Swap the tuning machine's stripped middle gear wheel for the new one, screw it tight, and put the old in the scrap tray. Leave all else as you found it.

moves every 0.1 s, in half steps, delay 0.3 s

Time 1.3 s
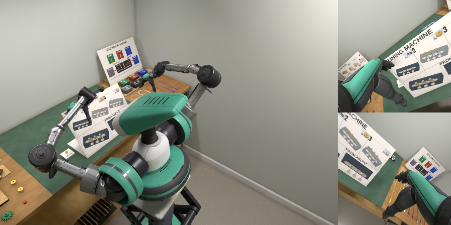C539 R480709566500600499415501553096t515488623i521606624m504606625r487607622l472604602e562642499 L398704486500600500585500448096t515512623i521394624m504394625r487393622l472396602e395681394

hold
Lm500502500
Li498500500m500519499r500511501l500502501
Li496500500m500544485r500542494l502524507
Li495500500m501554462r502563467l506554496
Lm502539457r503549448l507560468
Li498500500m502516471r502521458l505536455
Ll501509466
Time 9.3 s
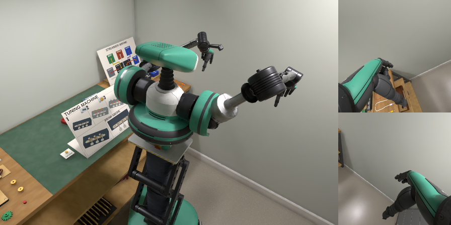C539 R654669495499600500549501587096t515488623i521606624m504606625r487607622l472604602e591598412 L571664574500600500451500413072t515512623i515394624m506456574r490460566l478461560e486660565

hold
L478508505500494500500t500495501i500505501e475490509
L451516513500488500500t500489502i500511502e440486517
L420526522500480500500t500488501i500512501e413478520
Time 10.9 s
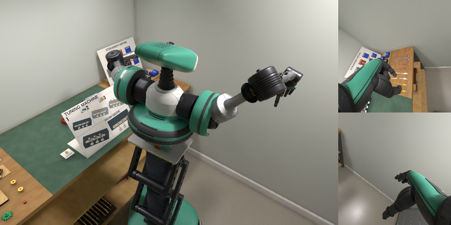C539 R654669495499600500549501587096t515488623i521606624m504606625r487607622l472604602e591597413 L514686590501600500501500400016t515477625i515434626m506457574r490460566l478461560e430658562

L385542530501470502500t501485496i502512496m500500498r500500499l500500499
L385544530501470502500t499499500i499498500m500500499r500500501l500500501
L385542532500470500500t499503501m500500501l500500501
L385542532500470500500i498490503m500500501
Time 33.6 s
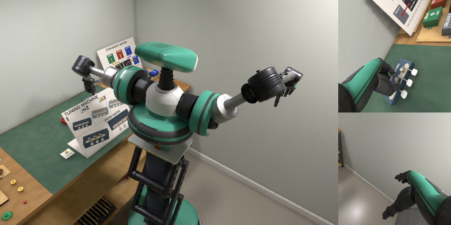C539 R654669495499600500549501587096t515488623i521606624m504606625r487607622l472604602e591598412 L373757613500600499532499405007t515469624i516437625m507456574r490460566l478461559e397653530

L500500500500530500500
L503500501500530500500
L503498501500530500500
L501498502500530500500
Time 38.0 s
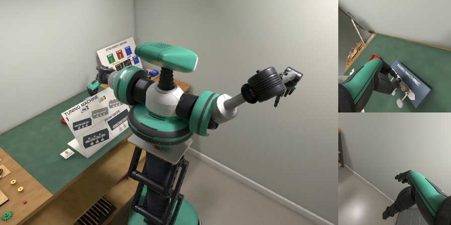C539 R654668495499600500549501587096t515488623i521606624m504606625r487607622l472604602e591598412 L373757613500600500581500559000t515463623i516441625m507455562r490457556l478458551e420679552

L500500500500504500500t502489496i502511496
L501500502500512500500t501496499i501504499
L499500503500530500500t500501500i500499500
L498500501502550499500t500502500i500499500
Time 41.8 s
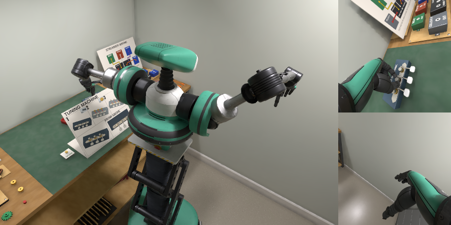C539 R654668495499600500549501587096t515488623i521606624m504606625r487607622l472604602e591598412 L373757613500600500517500401000t515463624i516440625m507456573r490460564l479461558e396655528

L502500499500476500500m500500497l500500498
L502500499500476500500i503516494m500500497r499500497l500500498e508488514
L502500499500474500500
L502500499500474500500t502486495m500500497r500499497l500499498
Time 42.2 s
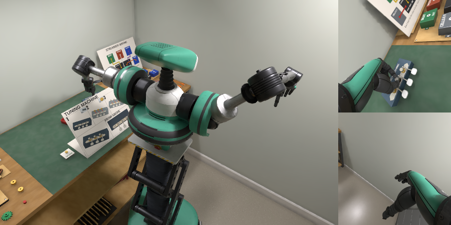C539 R654669495499600499549501587096t515488623i521606624m504606625r487607622l472604602e591598412 L373757613500600500531500405000t515462624i516440625m507456569r491460561l479460556e397652530

L502500499500462500500
L502500499500432500500
L503500501501404502500m500499498r500499499l500499498
L503500501501390502500
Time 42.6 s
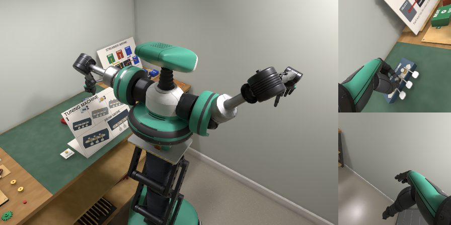C539 R654668495499600500549501587096t515488623i521606624m504606625r487607622l472604602e591598412 L373757613500600500548500412000t515462623i516440625m507456566r490460558l479460553e398651532

L503500501500388500500
L501500502498388501500r499499499
L501500502498394501500
L503500501498408501500t504484494
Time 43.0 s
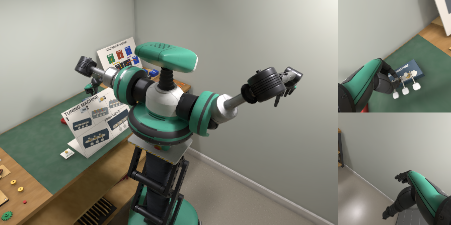C539 R654668495499600500549501587096t515488623i521606624m504606625r487607622l472604602e591598412 L373757613500600501589500455000t514463624i516441625m507455563r490458557l478458551e399657534

L503500501500422500500
L502500499500436500500
L504500498500462500500
hold
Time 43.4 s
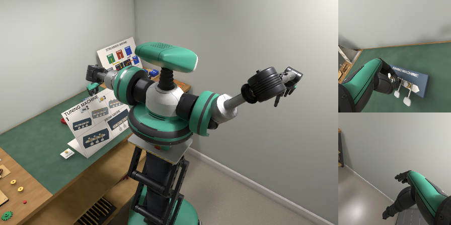C539 R654669495499600500549501587096t515488623i521606624m504606625r487607622l472604602e591598412 L373757613500600500594500534000t514463624i516441625m507455563r490457556l478458551e412676546

hold
L502500499499504498500t504486495i502514495
L502500499499512498500t502494498i501506498
L501500502500538500500t499500500i500499500
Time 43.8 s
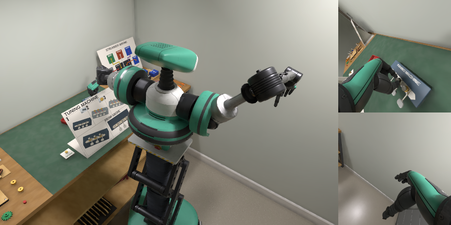C539 R654669496499600499549501587096t515488623i521606624m504606625r487607622l472604602e591598412 L373757613500600500584500555000t515463624i516441625m507455563r490457556l478458551e418679550

L498500501500566500500t499501500
L497500499500584500500t499502500i500499500
L499500498499598498500t500502500
L501498497499608498500i500499500
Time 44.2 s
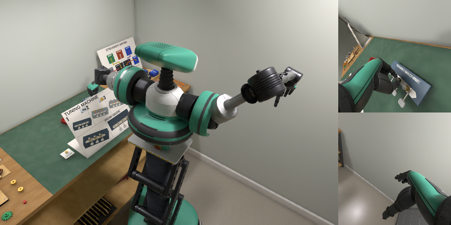C539 R654669495499600500549501587096t515488623i521606624m504606625r487607622l472604602e591598412 L373757614500600500592500538001t515464624i516439625m507455563r490457556l478458551e409674544

L499498498499610498500
L499498498499608498500
L499498498501602497500t500502500m500500501r500500501l500500501
L497498499500594496500
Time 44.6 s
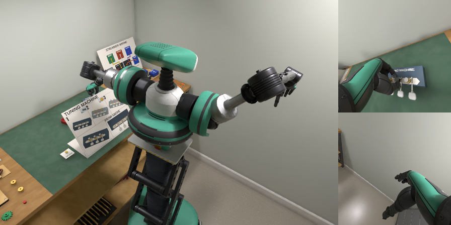C539 R654668495499600500549501587096t515488623i521606624m504606625r487607622l472604602e591598412 L373758613499600500597501477004t515466624i516438625m507455563r490457556l478458551e401661537

L497498499501568497500
L496496502502538499500i500503499
L498496501502522499500
Re502500499 L498498501500520500500i500503499e497504497
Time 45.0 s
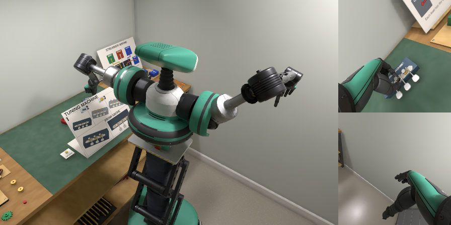C539 R654669495499600500549501587096t515488623i521606624m504606625r487607622l472604602e591598412 L374758613500600499557499418006t515467624i516436626m507455564r490458557l478458551e399651533

L496498502500520500500
L496496502500520500500i500503499
L497498499500520500500
L500500500500520500500
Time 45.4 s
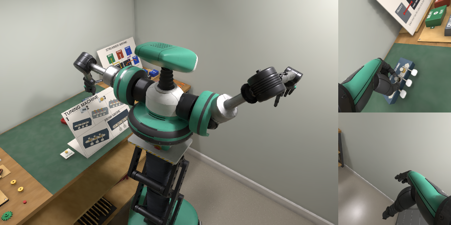C539 R654669495499600499549501587096t515488623i521606624m504606625r487607622l472604602e591598412 L373757613500600499535499406006t515468624i516437625m507455564r490458557l478458552e398651532

L500500500500520500500
L503500501500520500500
L503500501500520500500i500501500
L503500501500516500500
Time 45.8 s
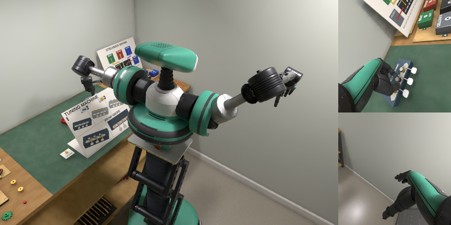C539 R654668495499600500549501587096t515488623i521606624m504606625r487607622l472604602e591598412 L372757613500600499522499402006t515468624i516439625m507455564r490458557l478458552e396655529

hold
L499498498
hold
hold
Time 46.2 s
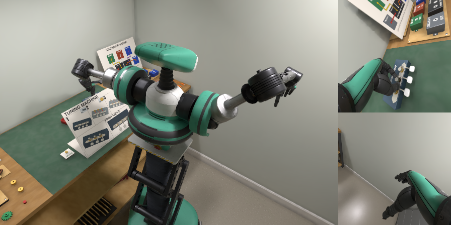C539 R654669495499600500549501587096t515488623i521606624m504606625r487607622l472604602e591598412 L373757613500600499509499400006t515468624i516439625m507455564r490458557l478458552e396657528

Li501501500
Lt500498501i499498501m499501510r500502509l501503508
Lt500497501
L500498500500498500500t500496500
L500498500500496500500t500494500
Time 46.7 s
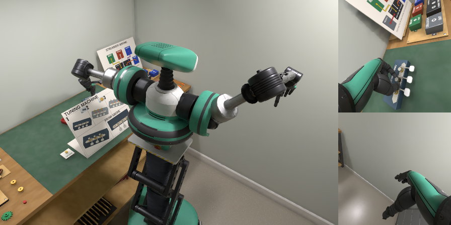C539 R654669495499600500549501587096t515488623i521606624m504606625r487607622l472604602e591598412 L373757613500600499509499400005t515468624i516438625m507456566r490459559l478459554e396657528

L500500500500496500500t500494500m500500501
L500500500502494499500t500499499i500504499
L501500502502492499500t501495498i502509498m500500499r500500499l501500499
L498500501500486500500t501489495i502514496m500500497r500500497l501500497
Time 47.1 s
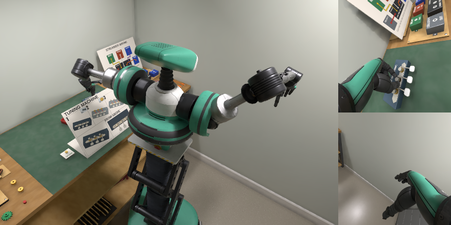C539 R654669495499600500549501587096t515488623i521606624m504606625r487607622l472604602e591598412 L373757613500600499511499401002t515463625i515436626m506456574r490460566l478461559e396656528

L500500500498480501500t502486494i502514495
L502500499499478503500t502486495m500500497r500500497l501500497
L499498498501478502500t502485495i502513495m500500497r500500497
L500498500500478500500m500500497l501500498
